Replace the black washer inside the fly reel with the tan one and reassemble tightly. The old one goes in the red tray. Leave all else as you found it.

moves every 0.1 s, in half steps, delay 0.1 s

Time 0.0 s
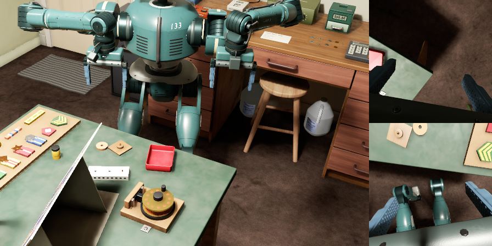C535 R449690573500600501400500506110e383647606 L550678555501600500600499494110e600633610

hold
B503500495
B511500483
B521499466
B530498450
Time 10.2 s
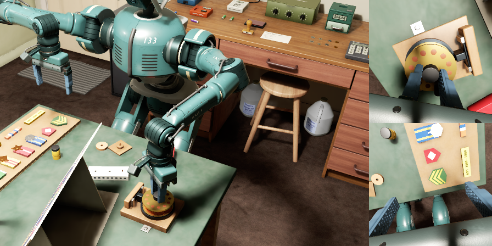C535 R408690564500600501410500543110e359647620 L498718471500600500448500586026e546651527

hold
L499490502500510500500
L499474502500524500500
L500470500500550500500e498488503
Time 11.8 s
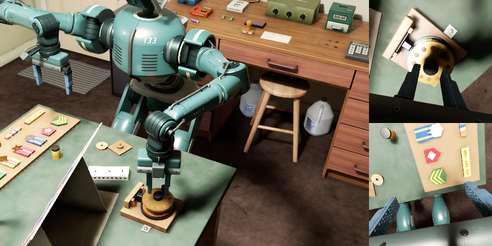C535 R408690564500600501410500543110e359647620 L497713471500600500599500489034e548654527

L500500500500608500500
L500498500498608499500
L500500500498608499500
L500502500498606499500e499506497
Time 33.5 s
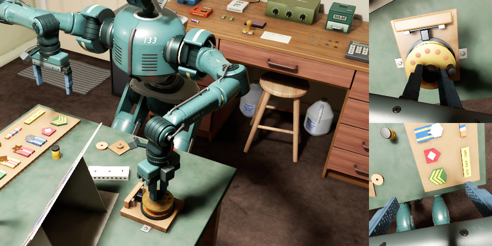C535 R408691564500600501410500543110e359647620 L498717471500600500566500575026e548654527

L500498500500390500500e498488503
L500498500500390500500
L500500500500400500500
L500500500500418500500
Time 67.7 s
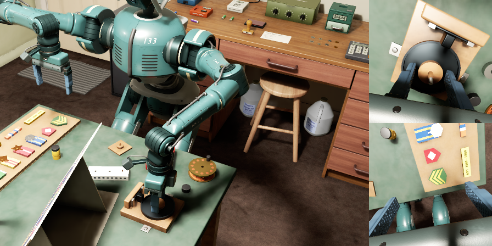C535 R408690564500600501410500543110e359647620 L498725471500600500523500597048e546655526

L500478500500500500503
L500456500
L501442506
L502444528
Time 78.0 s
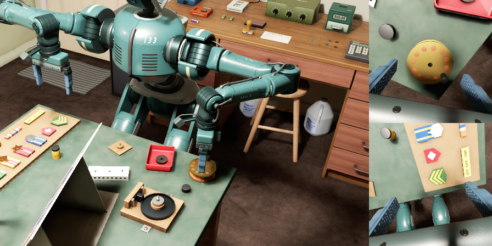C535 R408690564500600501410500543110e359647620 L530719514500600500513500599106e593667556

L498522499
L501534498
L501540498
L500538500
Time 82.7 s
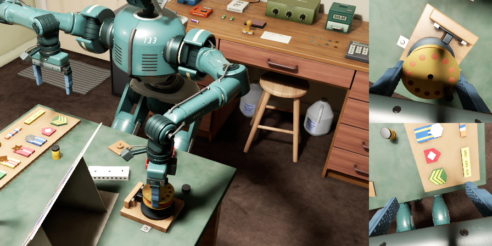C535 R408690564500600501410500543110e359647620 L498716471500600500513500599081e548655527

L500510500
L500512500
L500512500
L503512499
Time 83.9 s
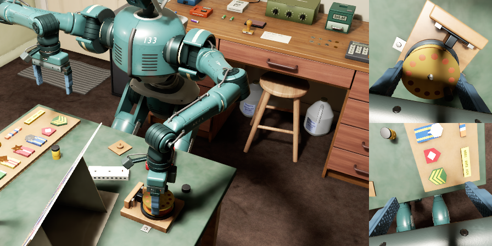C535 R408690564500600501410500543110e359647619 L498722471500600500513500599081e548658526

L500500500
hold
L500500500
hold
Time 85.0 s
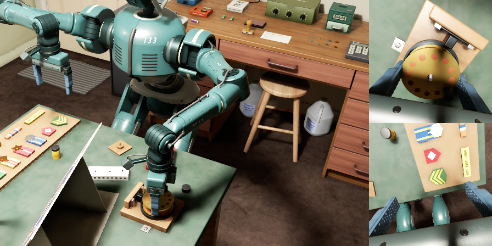C535 R408690564500600501410500543110e359647620 L498723471500600500513500599081e548658526

hold
hold
L500500500
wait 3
L500502500500500500519
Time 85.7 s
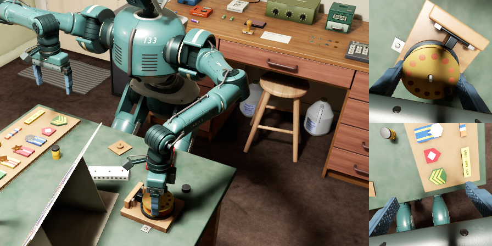C535 R408690564500600501410500543110e359647620 L498723471500600500513500599081e548659526

hold
hold
hold
hold
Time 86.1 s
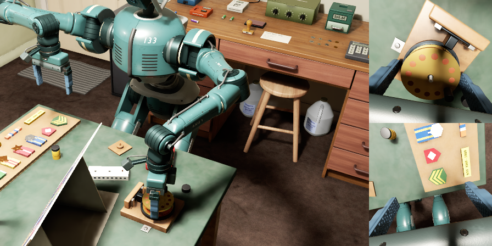C535 R408690564500600501410500543110e359647620 L498724471500600500513500599100e548659526

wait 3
L501490498
L501478498
L500460500
L502446504500500500460
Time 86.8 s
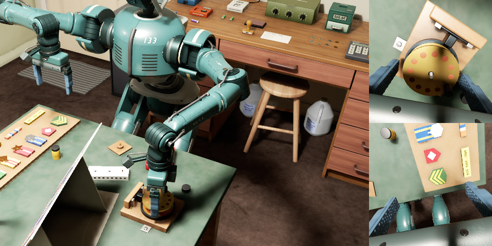C535 R408690564500600501410500543110e359647620 L498721471500600500513500599100e548658526

L509442511500496500460
L518448523500490500460
L538468543500480500460
L556488563500472500466e583488535
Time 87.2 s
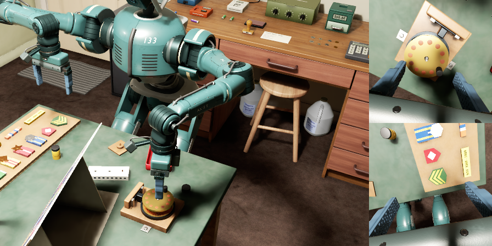C535 R408690564500600501410500543110e359647620 L500709474500600500507500600074e551654528

L566500573502468501500
L565506572502468501500
L554522559503470499500
L540540547501476498500
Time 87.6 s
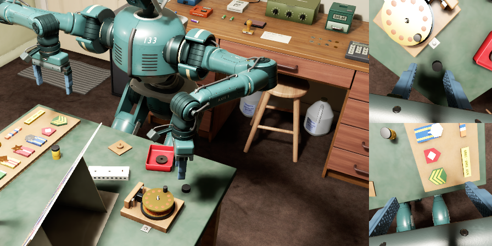C535 R408690564500600501410500543110e359647620 L514709489499600499485501599045e570654537

L523556526501486498500
L509562508
L502552501502498501500
L500534500500498500500
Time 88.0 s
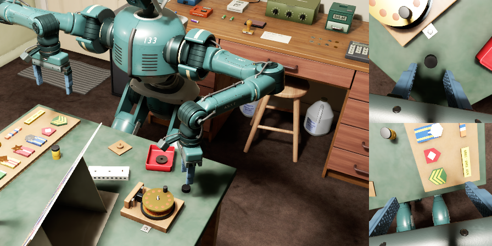C535 R408690564500600501410500543110e359647620 L518721494500600500476500597045e577659540

L500516500
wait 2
L500500500
L500502500
L500508500e497496498
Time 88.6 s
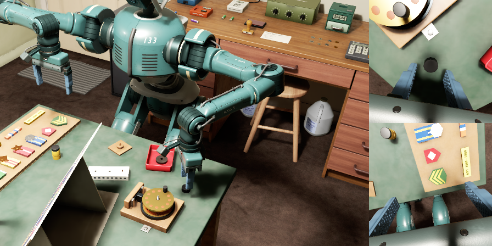C535 R408690564500600501410500543110e359647620 L518724494500600500475500597045e577660540

L500516500e497498498
L500526500e497502498
L500534500
L500530500
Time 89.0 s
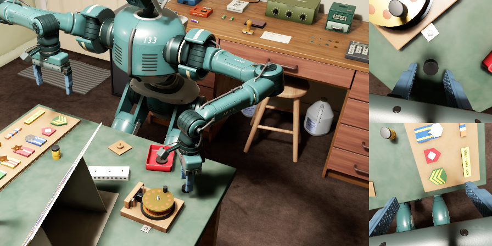C535 R408691564500600501410500543110e359647620 L518727494500600500475500597045e576660540

L500522500
L500512500
hold
hold
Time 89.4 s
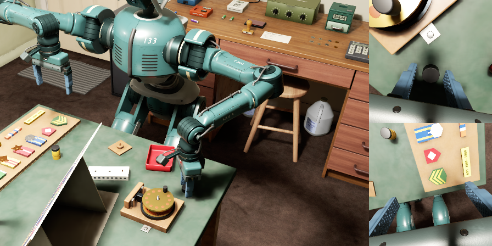C535 R408690564500600501410500543110e359647620 L518732494500600500475500597045e576661539

L500500500500500500474
hold
hold
hold
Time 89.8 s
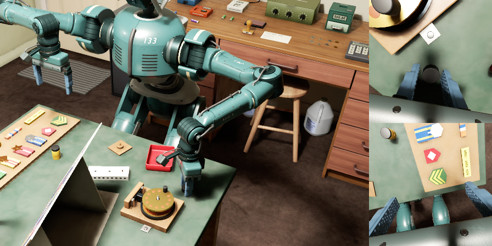C535 R408690564500600501410500543110e359647620 L518732494500600500475500597032e576661539

hold
hold
hold
L500500500500500500492
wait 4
L500486500
L500472500
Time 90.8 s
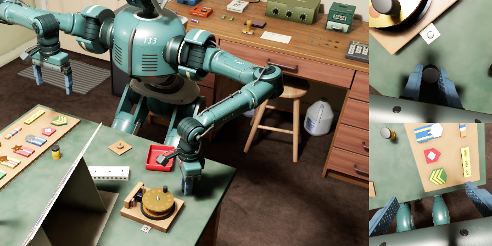C535 R408690564500600501410500543110e359647620 L518732494500600500475500597026e576661539

L500452500
L500438500
L498430499
L493432493502498501500
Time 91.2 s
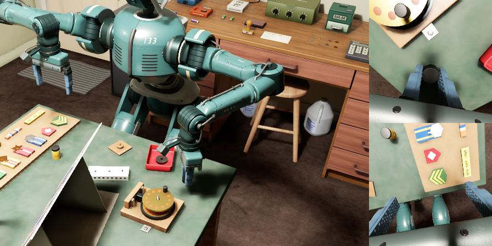C535 R408690564500600501410500543110e359647620 L518721494500600499475501597026e577659540

L478444472500490500500e468472483
L458462452501482498500e441470466
L441480435501478498500e419476456
L433496425500474500500e407486455
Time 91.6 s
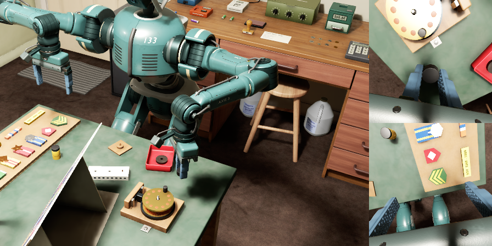C535 R408690564500600501410500543110e359647619 L512710486500600501466500594026e570654537

L436506427499474502500e408494461
L446512438497478501500e420500471
L465520459497486501500
L482524480
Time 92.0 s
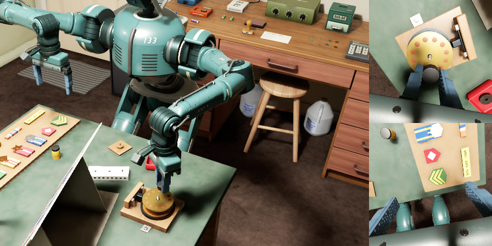C535 R408691564500600501410500543110e359647620 L499712472500600500451500587026e551652528

L497516493
L501506498
hold
hold
hold
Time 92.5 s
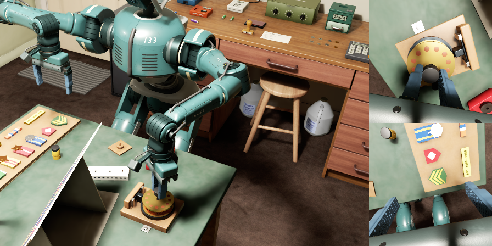C535 R408690564500600501410500543110e359647620 L498715471500600500450500587026e548654527

L500504500
L497506501
L497510501
L500510500
L500510500
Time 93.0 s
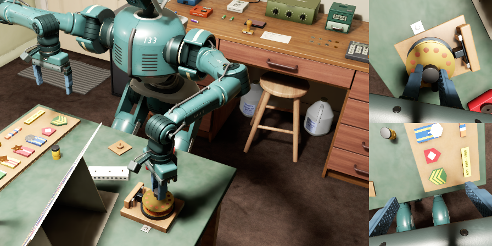C535 R408690564500600501410500543110e359647620 L498716471500600500450500587026e548655527

L500510500
L500512500
L500512500
hold
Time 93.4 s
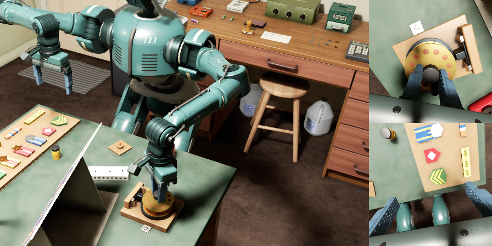C535 R408690564500600501410500543110e359647620 L498718471500600500450500587026e548656527

hold
L501508498500526500500
L501508498500556500500
L501508498500584500500
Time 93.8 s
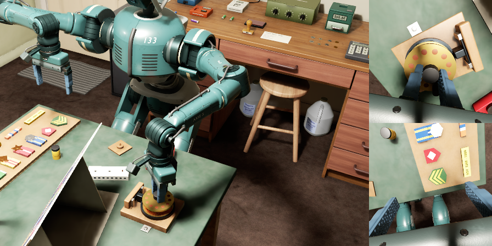C535 R408690564500600501410500543110e359647620 L498718471500600500461500592026e548656526

L501508498498602499500e499506497
L501508498498610499500e502502501
L500508500498612499500e501506498
L500508500498614499500e503508499
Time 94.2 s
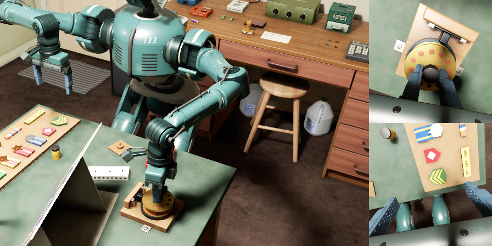C535 R408691564500600501410500543110e359647620 L498718471500600500532500595026e548657526

L502508501498614499500e504510498
L502508501500614500500e503508499
L502508501500612500500e503506499
L502508501500612500500e503508499
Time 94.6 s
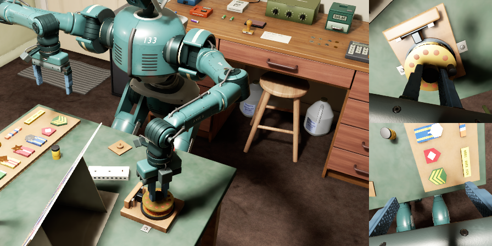C535 R408690564500600501410500543110e359647620 L498718471500600500591500541026e548658526

L502508501500612500500e503508499
L502508501500614500500e503508499
L502508501498614499500e504506501
L502508501498612499500
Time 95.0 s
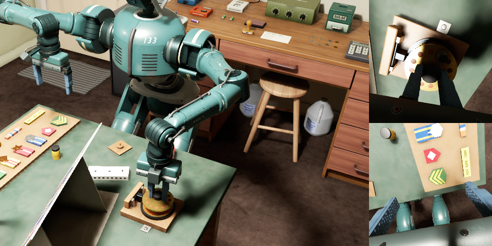C535 R408690564500600501410500543110e359647620 L497718471500600500592500461026e549659526

L502508501500612500500
L503508499501612498500
L503508499499614497500e500504500
L503508499498614499500e503500502
